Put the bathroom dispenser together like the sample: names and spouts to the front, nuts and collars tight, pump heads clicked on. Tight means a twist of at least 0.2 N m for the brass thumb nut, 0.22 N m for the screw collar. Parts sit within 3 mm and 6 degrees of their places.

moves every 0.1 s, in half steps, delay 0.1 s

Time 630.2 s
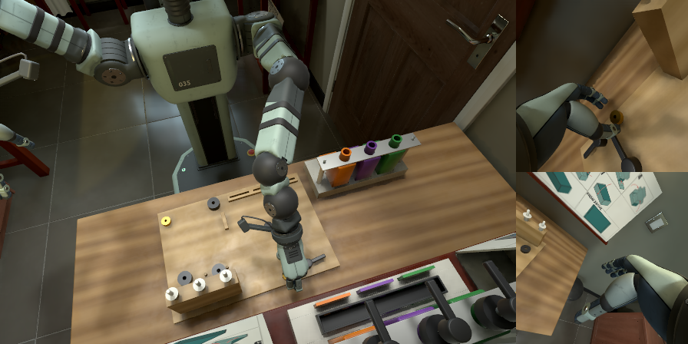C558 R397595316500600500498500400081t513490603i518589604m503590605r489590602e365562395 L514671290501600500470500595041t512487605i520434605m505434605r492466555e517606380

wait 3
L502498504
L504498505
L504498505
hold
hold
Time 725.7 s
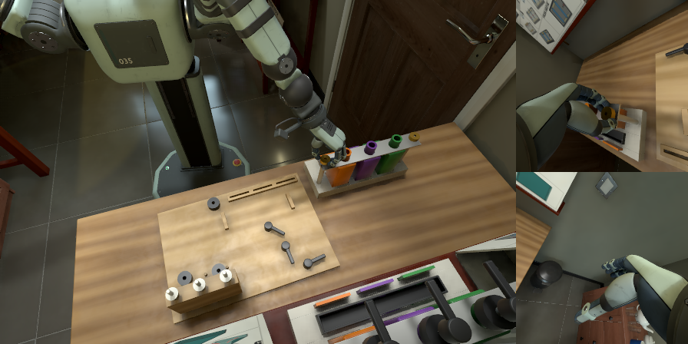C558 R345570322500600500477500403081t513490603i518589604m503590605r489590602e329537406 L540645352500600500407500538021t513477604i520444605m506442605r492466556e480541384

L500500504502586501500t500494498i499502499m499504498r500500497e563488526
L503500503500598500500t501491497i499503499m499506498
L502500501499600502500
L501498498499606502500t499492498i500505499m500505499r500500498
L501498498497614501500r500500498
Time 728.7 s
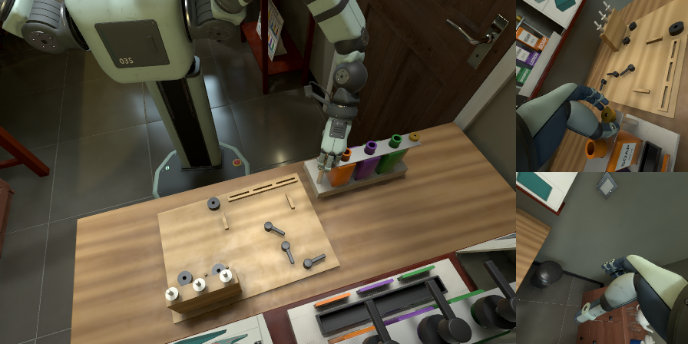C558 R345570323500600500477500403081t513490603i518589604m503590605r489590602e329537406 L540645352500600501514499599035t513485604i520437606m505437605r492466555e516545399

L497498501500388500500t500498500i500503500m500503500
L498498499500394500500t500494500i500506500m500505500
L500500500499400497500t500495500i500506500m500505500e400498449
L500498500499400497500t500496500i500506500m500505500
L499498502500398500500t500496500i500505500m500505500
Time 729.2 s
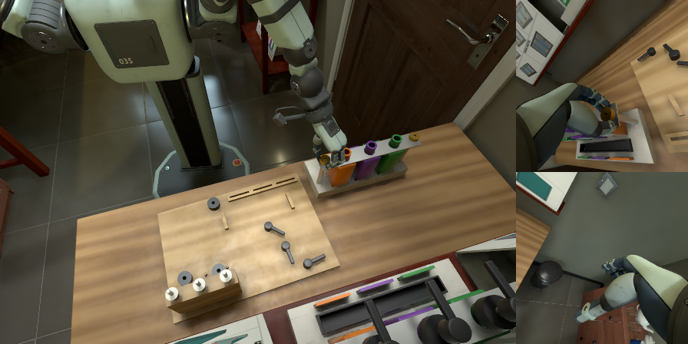C558 R345570322500600500477500403081t513490603i518589604m503590605r489590602e329537406 L540645352500600500421500561024t513480604i520444606m505442606r492466555e487539387

L500498500500440500500t500496500
L499500502500518500500t500496500i500501499m500501499e509500499
L500502504499578502500t500498499i499503499m500504498e557488524
L500500504499598502500t500495499i499505499m500506498r500499498
L501500503500600500500t500491497i499507498m500507498r500500497
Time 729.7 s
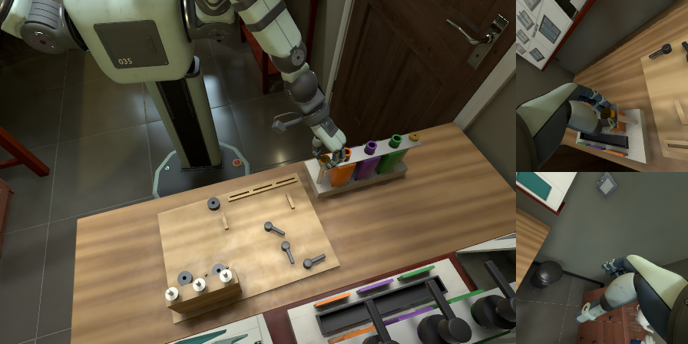C558 R345570323500600500477500403081t513490603i518589604m503590605r489590602e329537406 L540645352500600500433500574019t514476604i520446605m505444605r492466555e490539388

L500500500500606500500
L500500500499612502500t500490497i499507498m500506498r500500498
L500498500497618501500r500500498
L500498500497618501500i499505499r500500498
L500498500499616502500t499489497m500504499r500500498
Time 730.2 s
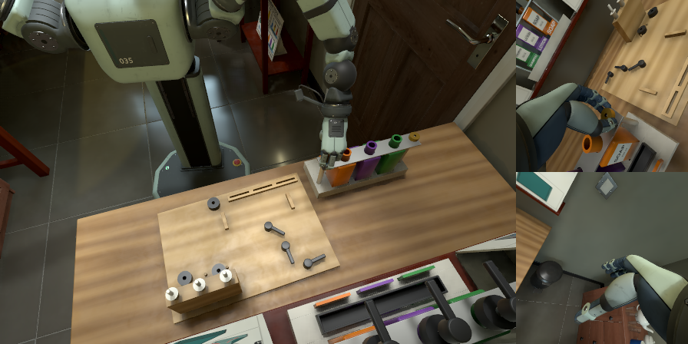C558 R345570323500600500477500403081t513490603i518589604m503590605r489590602e329537406 L540645352501600500515500599017t514477604i520448605m505446605r492466551e512542398

L500496500500616500500
L500496500498616499500r500499498
L500496500498616499500t498490498i499504499m500503499
L500496500500616500500t499496499i500502499m500501499r500500499
L500498500500610500500t500501500i500500499m500499500r500501501
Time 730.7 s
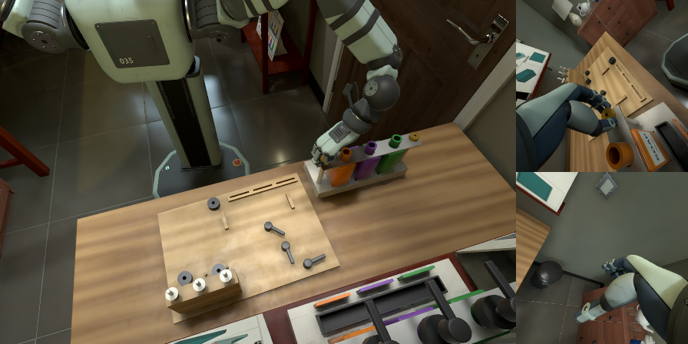C558 R345570323500600500477500403081t513490603i518589604m503590605r489590602e329537406 L540645352501600499593500537018t514477604i520448605m505446605r492465549e526557396

L500498500500540500500i500499500
L498496499500454500500t499501500m500499500
L496496500500400500500t499501500i499500500m500499500
L497496501500386500500t499502500i500499500m500497500e465428525
L499498502500384500500t499505500i500493500m500493500r500500501
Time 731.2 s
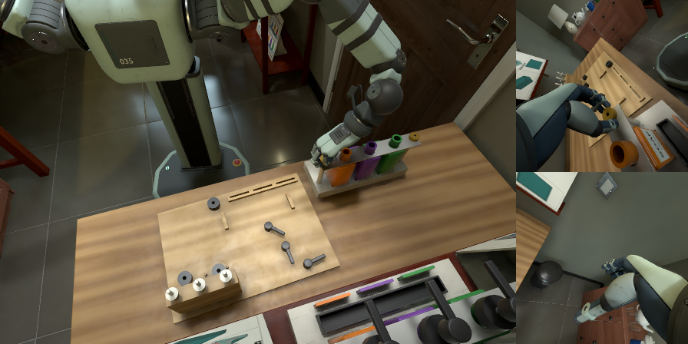C558 R345570323500600500477500403081t513490603i518589604m503590605r489590602e329537406 L540645352500600499587500549022t514480605i520446605m505445605r492466550e527559395

L499498502500386500500t499507500i500491500m500493500r500500503
L497500501501386498500r500500504
L498500499501386498500t499501500r500500504
L497498501501384498500i500499500r500500503
L497498501500384500500t500496500i500501500m500501500
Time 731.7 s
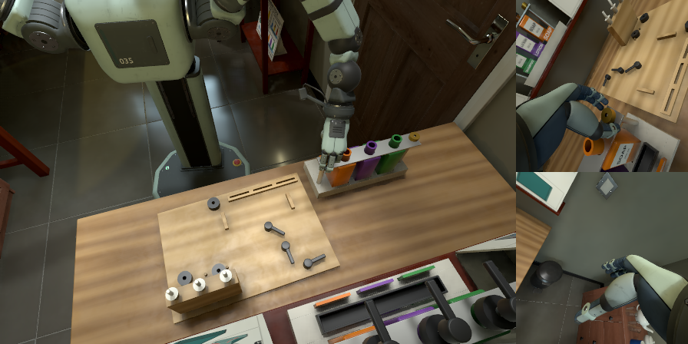C558 R345570323500600500477500403081t513490603i518589604m503590605r489590602e329537406 L540646352500600501491499600036t513486605i520437605m505437605r492466554e510541398

L499498502498390499500t500494500i500505500m500505500
L499500502499398497500t500494500i500505500
L498500499501402498500t500495500i500505500m500505500e396506443
L498498499500400500500t500495500i500505500m500505500e413514454
L500498500498406499500t500495500i500505500m500505500
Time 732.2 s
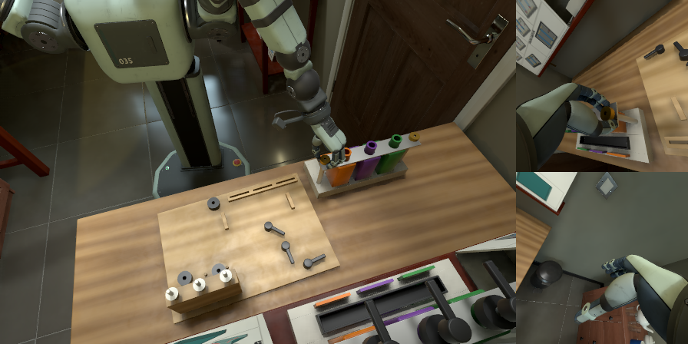C558 R345570322500600500477500403081t513490603i518589604m503590605r489590602e329537406 L540645352500600500420500560024t513479605i520442605m505442606r492466555e489539388

L501498503498442499500t500498499i500501499m500502499
L501500503500478500500t500495498i499502499m500504498r500500499
Lt501491497i499503499m500506497r500500497
hold
L499498504500510500500t500491498i500505499m500506498
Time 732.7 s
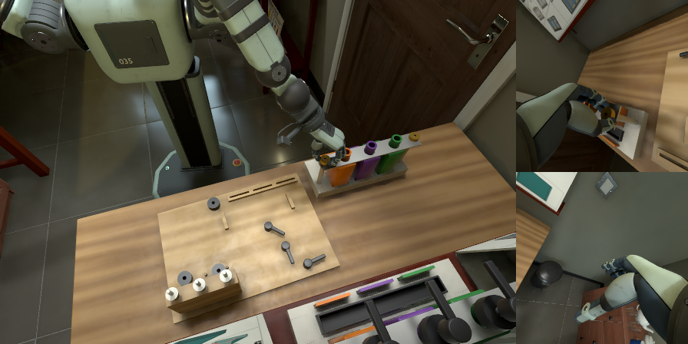C558 R345570323500600500477500403081t513490603i518589604m503590605r489590602e329537406 L540645352500600499404500529018t513475604i520445605m505443605r492466553e480542383

L499500502502548501500r500500498
L499502502502586501500r500500498e556488526
L501500503499602502500i499504499m500507498r500500498e575492533
L501498503497602501500
L500500500499606502500r500499498
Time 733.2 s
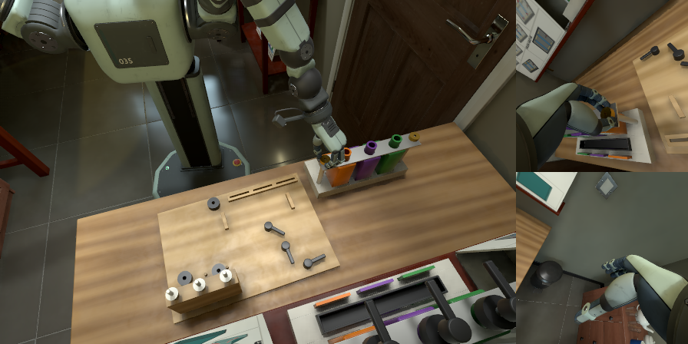C558 R345570323500600500477500403081t513490603i518589604m503590605r489590602e329537406 L540645352500600500436500577017t514475604i520446605m505444605r492466550e489539388

L500500500500612500500
L500498500498616499500
L500498500498618499500t499490497m500504498r500499498
L500498500498618499500
L501498498500616500500
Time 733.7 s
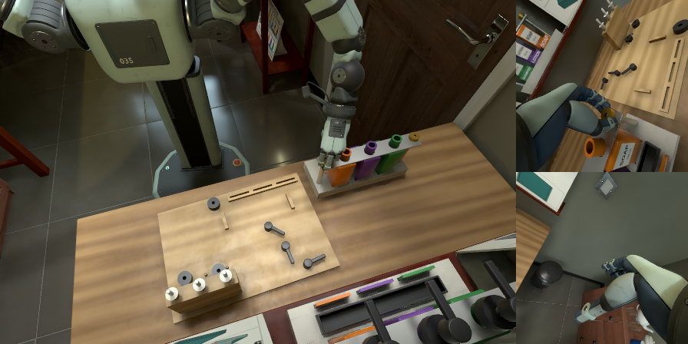C558 R345570323500600500477500403081t513490603i518589604m503590605r489590602e330537406 L540645352501600499541500591017t514476604i520447605m505445605r492465547e518547399

L501496498500616500500
L498496499500616500500t498490497i500502499m500503499r500499500
L498498499500616500500t499495499i500501500m500501500
L498498499500614500500t499500500i500501500m499500500r500501500
L498496499500558500500t499501500i500499500m500499500r500501500
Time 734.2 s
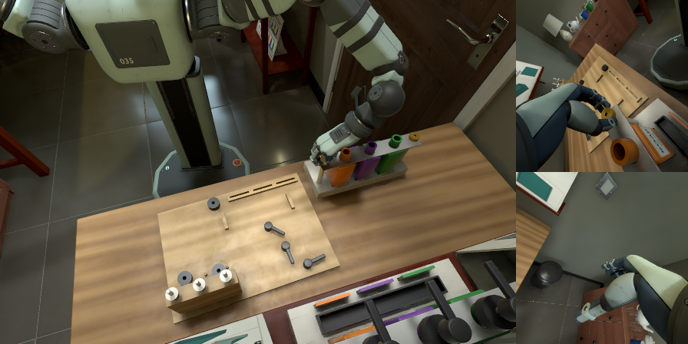C558 R345570322500600500477500403081t513490603i518589604m503590605r489590602e330537406 L540645352500600499599500511019t516477604i520446605m505445605r492464547e529565394

L496496499500470500500t499501500e494476510
L494496500500408500500t499501500i500499500m500499500
L497498503501386498500t499501500i500499500m500498500
L499500502501384498500t500504500i500495500m500495500r500500501
L498498499500384500500t500506499i500493500m500494500r500501504e449440510
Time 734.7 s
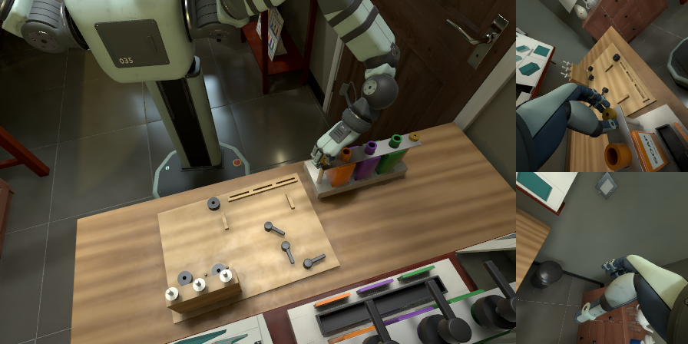C558 R345570323500600500477500403081t513490603i518589604m503590605r489590602e329537406 L540645352501600499571500570025t514481605i520444605m505442605r492465547e523552398

L498498499500384500500t499506499r500502505
L500500500500384500500t499502500i500496500m500497500r500501505
L499500502501384498500r500500504
L499498504501386498500r500500504
L497496501501390498500t500496500i500504500m500504500
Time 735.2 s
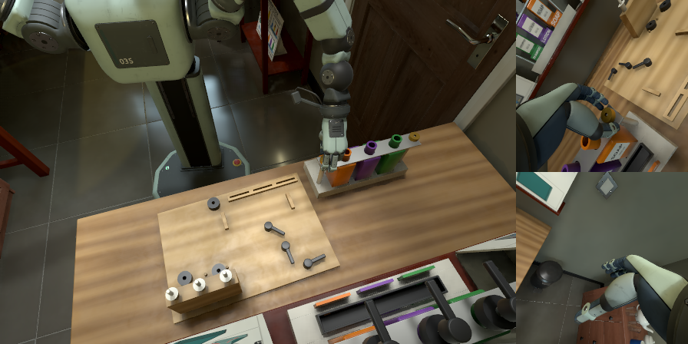C558 R345570323500600500477500403081t513490603i518589604m503590605r489590602e330537406 L540646352500600500485500599035t513485604i520437605m505437605r492466554e510542398

L498498499500396500500t500494500i500507500m500507500r500500501e397490445
L498500499498398499500i500509500m500504500
L500500500498400499500t499496500i500504500m500504500
L499500502500406500500t499496500i500504500m500504500
L499498502500470500500t500496500i500499500m500499500
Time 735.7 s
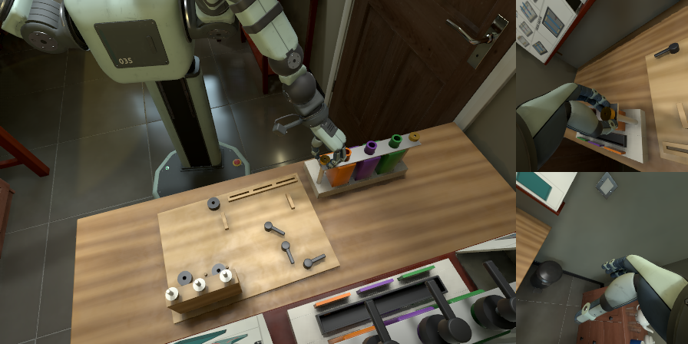C558 R345570322500600500477500403081t513490603i518589604m503590605r489590602e329537406 L540645352499600500409500541022t512478604i520445605m505442605r492466555e480541383

L499500502500548500500t501500500i499500500m500501500e528494511
L502500505500592500500t500497499i499502500m500503499r500500499
L503500503498600499500t501493498i499505499m500506498r500500498e600488547
L502500501499602502500t501490497i499506498m500506498r500500497
L500498500499608502500
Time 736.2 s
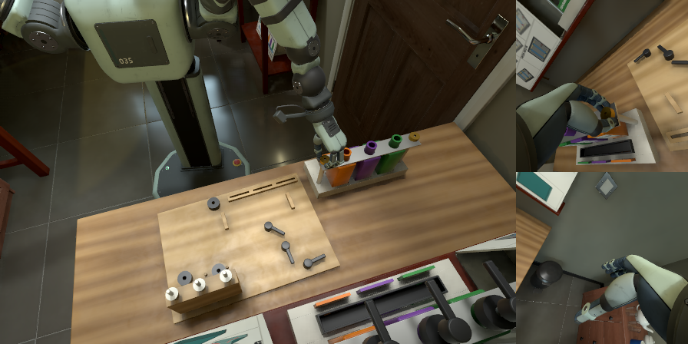C558 R345570323500600500477500403081t513490603i518589604m503590605r489590602e329537406 L540646352500600500445500584019t514476604i520445605m505444605r492466554e492539389

L500498500498614499500t500490498i500505499m500505499r500500498
L500498500498618499500r500500498
L500496500498618499500r500500498
L500498500499618502500
L501498498499616502500t499489497r500500498
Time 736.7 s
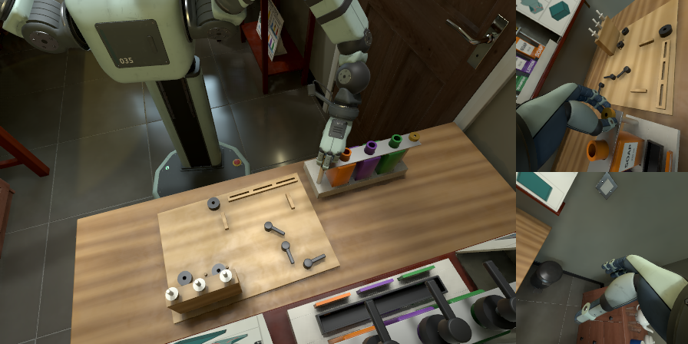C558 R345570323500600500477500403081t513490603i518589604m503590605r489590602e329537406 L540645352501600499543500590018t514477605i520447605m505445605r492466551e516546398

L500496500500616500500
L498496499498616499500t498492498i499502499m500502499
L498498499500614500500t499498500i500501500m500501500r500500501
L500498500501600498500t499500500i500499500m500499500e531566486
L500496500501560498500t499501500
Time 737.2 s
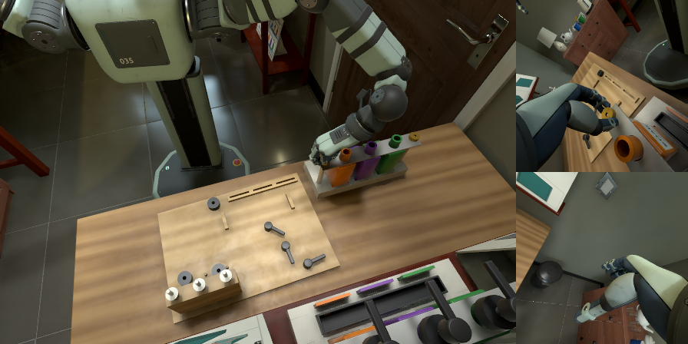C558 R345570322500600500477500403081t513490603i518589604m503590605r489590602e329537406 L540646352501600499600500502020t516478605i520445606m505445605r492466550e530567393

Lm500499500
Lt500501500i500500499m500498500
Lt500504500i500497500m500496500
Lt499506500i500492500m500493500r500500502
Lr500500504
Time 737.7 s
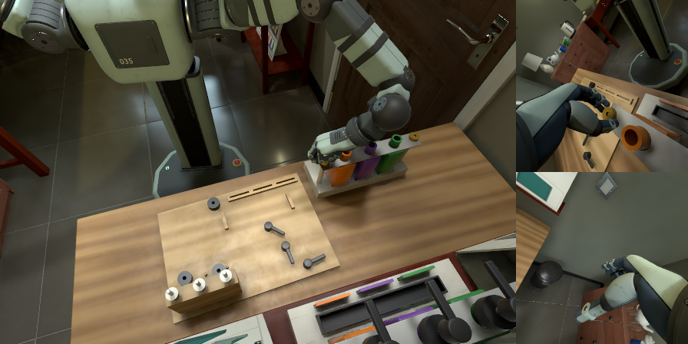C558 R345570323500600500477500403081t513490603i518589604m503590605r489590602e329537406 L540645352501600499600499493028t514481605i520441605m505441605r492466551e531568393

Lt499503500i500496500r500500504
Lt499501500r500500503
L497500503500480500500
L495500502500438500500
L496498500498402499500
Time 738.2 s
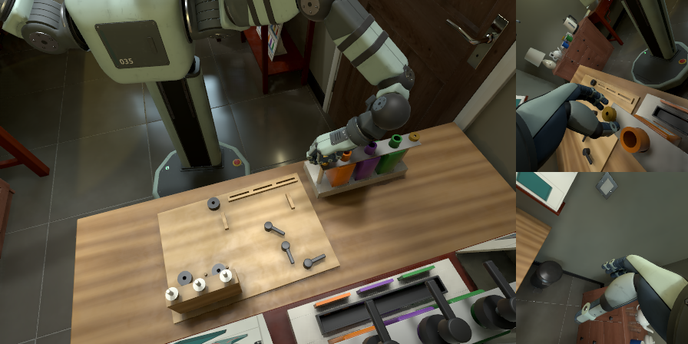C558 R345570322500600500477500403081t513490603i518589604m503590605r489590602e329537406 L540646352501600499600499504035t513484605i520437605m505437605r492466555e530567394

L497496501498386499500
L499496502500386500500
L499498502500386500500
L500500500500386500500
L498500499500386500500
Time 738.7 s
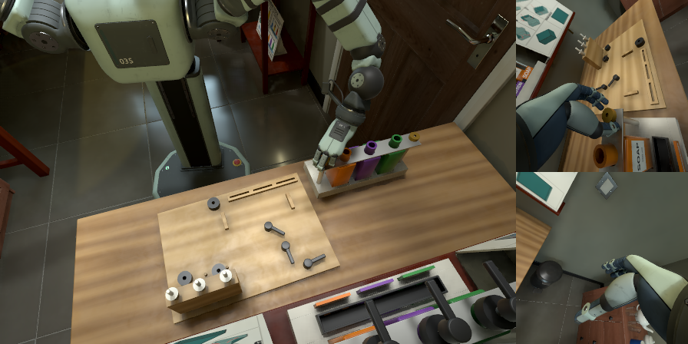C558 R345570323500600500477500403081t513490603i518589604m503590605r489590602e330537406 L540646352500600500540500591035t513484605i520437605m505437605r492466555e519547399

L497498501501384498500
L497498503501384498500
L497498501499388497500t499495500i500504500m500503500
L498498499499394497500t499493500i500505500m500505500e398488448
L500498500498398499500i500505500m500505500e400498447
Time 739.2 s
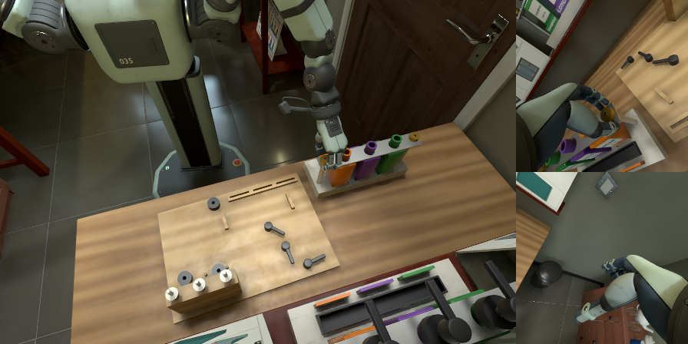C558 R345570323500600500477500403081t513490603i518589604m503590605r489590602e330537406 L540646352500600500444500583029t513481605i520440605m505439605r492466555e496539392

L499498502500400500500t500494500i500506500m500505500
L499500502500400500500i500506500m500505500
L500500500501456498500t500498499i499501499m500501499
L499502502500534500500t501495498i499502499m500503498r500500499e518498505
L500500504499586502500t501491497i499503499m500505498r500500497e566488530
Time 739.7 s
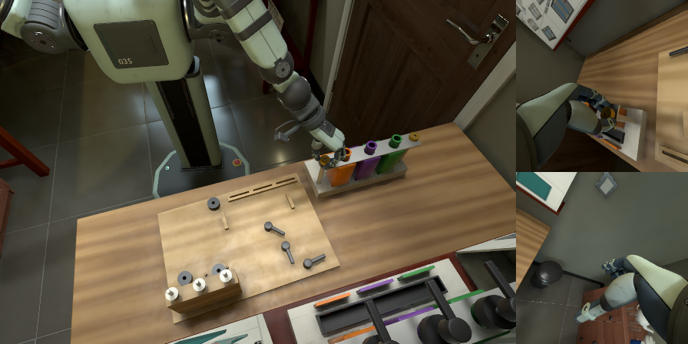C558 R344570322500600500477500403081t513490603i518589604m503590605r489590602e329537406 L540646352500600501409500542020t513476605i520444605m505442605r492466555e480541383

L503498503499600502500t501491497
L502498501500600500500t499491498i499505499m500506499
L501498498498606499500t497491498i499506499r500500498
L501498498498614499500m500504499r500500498
L500498500498618499500t495490497i500504499r500500498
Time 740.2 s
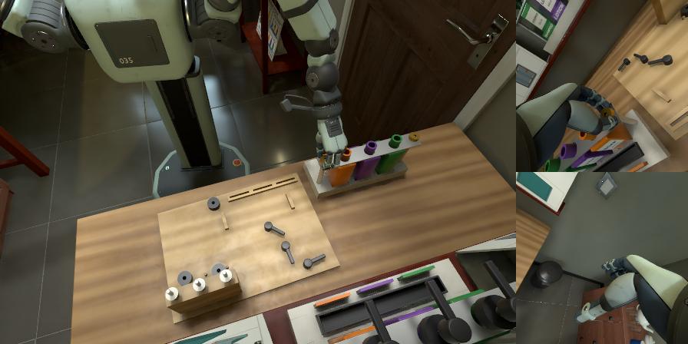C558 R345570323500600500477500403081t513490603i518589604m503590605r489590602e329537406 L539646352500600500487500599016t517475604i519448605m505445605r492466551e508541397

L504498501498618499500i500500499r500500498
L506498500500618500500t493491497r500499498
L507498498500618500500t492491497i500501500r500499498
L507498498500616500500i500501500
L504498500498614499500t494497499
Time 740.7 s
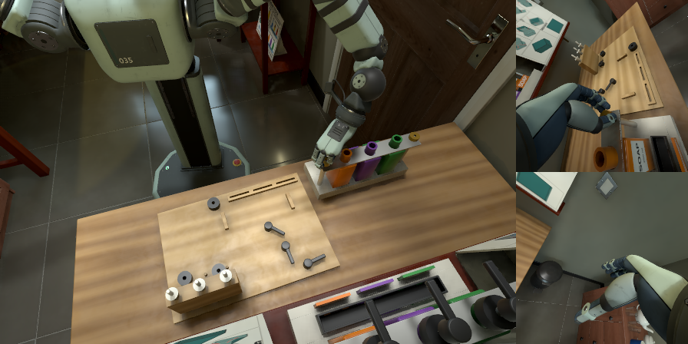C558 R345570323500600500477500403081t513490603i518589604m503590605r489590602e329537406 L539645352500600499573500568011t518470603i519449604m505445605r492465548e522551398

L504498500499616497500t497501501i500499500m500501500
L504498500501600498500t501505501m500499500r500500501
L503498499501524498500t500506501i500498500m500498500
L501500498500440500500t498507501i500498500m500497500
L496498499502396501500t498505501i500498500
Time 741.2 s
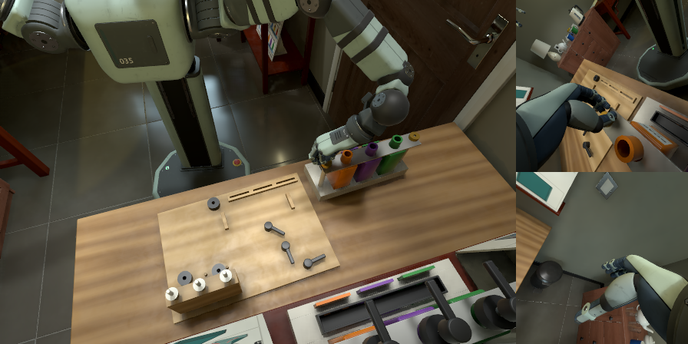C558 R346570322500600500477500403081t513490603i518589604m503590605r489590602e329537406 L540646352500600498599500515012t519471603i519448604m505444605r492465549e530566394

L497496503502386501500t498505500i500496500m500496500
L497496503501384498500t498509501i500492501m500494500r500501502
L500498500501386498500t497509501i500492501m500493500r500501504
L500500500501384498500t496507501m500495500r500501505
L500500500500386500500t497504500i501497500m500499500r500500504
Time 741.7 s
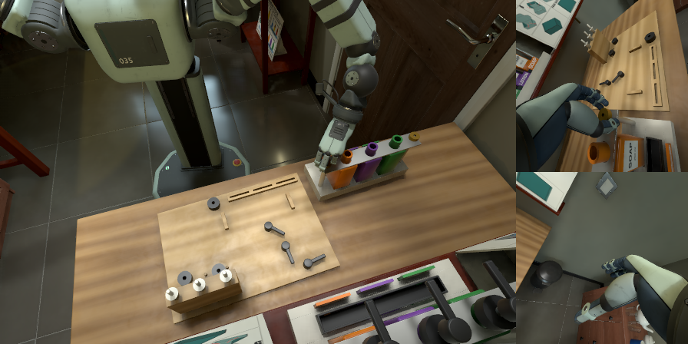C558 R345570323500600500477500403081t513490603i518589604m503590605r489590602e329537406 L540646352500600500528500596032t515482604i519438605m505436605r492467553e516546398

L499500502501386498500t498502500
L497498501501384498500t498497500i500501500r500500502
L497498503501392498500t499495500i500505500m501500500r500500501
L499498504499398497500i500499500m500501500e397498450
L500500504498400499500t500496500e410506457
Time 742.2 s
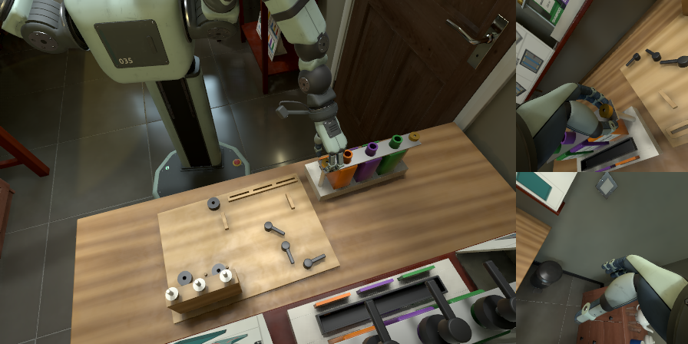C558 R345570322500600500477500403081t513490603i518589604m503590605r489590602e329537406 L540646352500600501443500582032t513480604i521437605m506435605r492466555e498539392

L502500505500398500500t500496500e423514460
L502498505500410500500i499500500
L501498503499448497500t500500499m500501500
Lt500497499i499503500m500503499r500500499
L501500503500498500500t500493498i499505500m500505499r500500497
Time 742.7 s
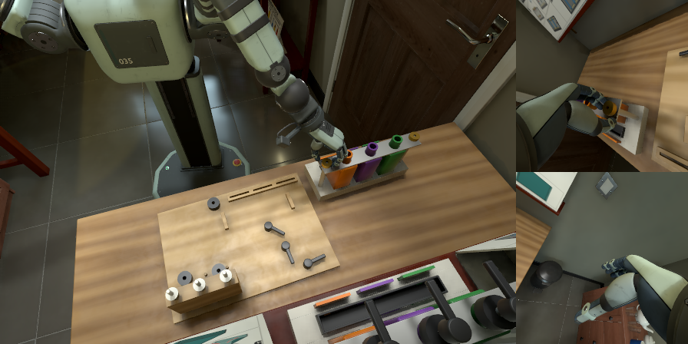C558 R345570322500600500477500403081t513490603i518589604m503590605r489590602e329537406 L540646352500600500404501528028t513476604i520435605m505436605r492466555e480542383

Lt501492498i499506500
Lt501493498i500506499m500504499
Lt500495499i500506499m500503499r500500498
L499498502500508500500t500498500m500502500r500500498
L500500500499544502500t500501501i499503500m500499501r500500498
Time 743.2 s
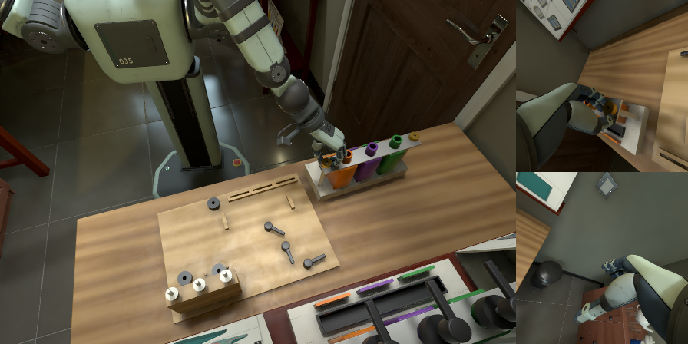C558 R345570322500600500477500403081t513490603i518589604m503590605r489590602e329537406 L540646352500600500405500530017t513469603i520437605m505442604r492466551e480542383

L499502497501584503500t500503501m500498501r500500498e555488525
L498502499499604502500t500501500m500499500r500499498e553500512
L497498501498606499500t500499499i500505499e566508513
L496496500498608499500t500497499m500501499r500499499
L494498500499612502500t500496499i500506499m501502499r500499499
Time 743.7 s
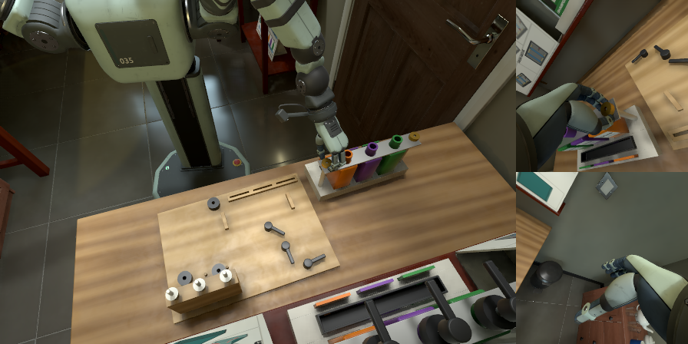C558 R345570322500600500478500403081t513490603i518589604m503590605r489590602e329537406 L540646351501600500459500591020t513471603i520438605m505439605r492465549e497541389

L497498503499616502500t500498500
L496496505499618502500t500503501i500503500m501503500r500501503
L498496506498578499500t499511501i500498500m500501500r500502506
L498498506500518500500t499512501m500500501
L497498503500476500500m500501500r500500504
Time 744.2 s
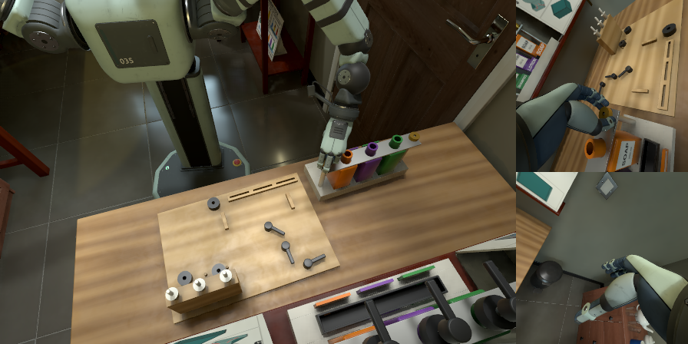C558 R345570322500600500477500403081t513490603i518589604m503590605r489590602e329537406 L540646352500600500530500595027t513478604i520439605m505437605r492467553e514547395

L497498503500462500500
L499498504500470500500
L501500503
Lm500504499
hold
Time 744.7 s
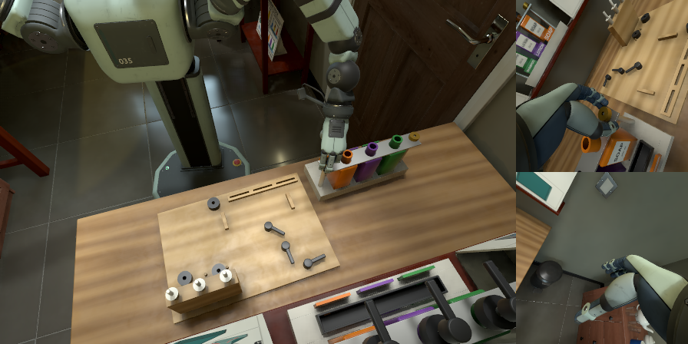C558 R345570322500600500477500403081t513490603i518589604m503590605r489590602e329537406 L540646352500600500511500599033t512483604i520439605m505436606r492466555e511544395

Lm500504499
Lm500504499
Li500499500m500503499
L502498501t500497501i500502501m500501500
L503496499500498500500t500496500i500506500
L501496496t500495500i500510500
L499498497500500500500t500494500i500503500
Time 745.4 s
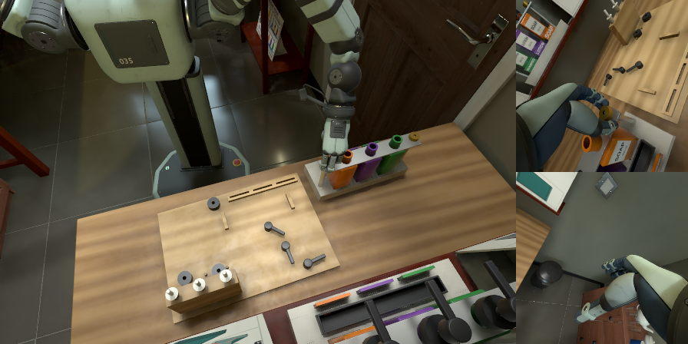C558 R345570323500600500477500403081t513490603i518589604m503590605r489590602e329537406 L540645351500600500510500599027t512479605i520442605m506437605r492466555e511544395

L500498500500502500500i500499500
L499498502500504500500t500496500
L499498504500520500500t500498499i500504499m500502499
L499498504500544500500t501490496i499510498m500507498r500500498
L501498503500560500500t502482493i498514497m499511497
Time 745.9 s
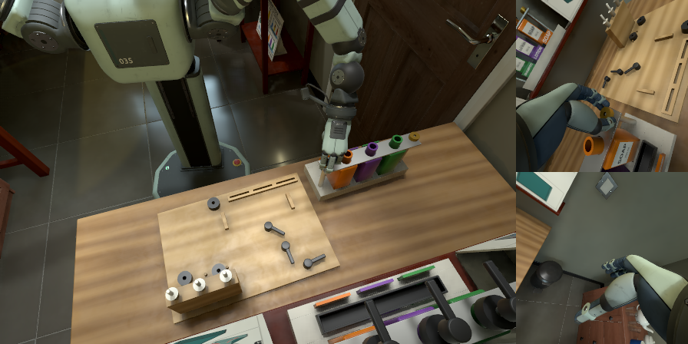C558 R345570323500600500477500403081t513490603i518589604m503590605r489590602e329537406 L540645351500600500526500597018t513473604i520445605m506439605r492466555e514546395

L501500503500564500500t502482493m499510497r500500497
L501498503498564499500t500481493i499510497m500510497
L501498503498564499500t499481492i499510496r500500498
L501498503500550500500t498481492i499511496m500511497r500500498
L500498500500524500500t497482492m500511496r500500498
